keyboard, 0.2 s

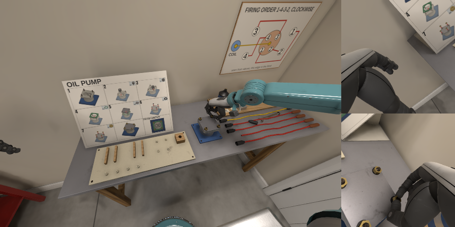R 210 418 402, 1 100 -1, -59 1 81, 1, tips 18 35 106, 18 57 108, 7 44 63. L -473 329 116, 0 100 0, 25 0 -97, 96, tips 15 12 123, 21 -106 124, 4 -106 125. Base. Head -14 44. Camera 479, 0 70 71, 100 0 0

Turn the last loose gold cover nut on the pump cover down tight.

R> e18 x1
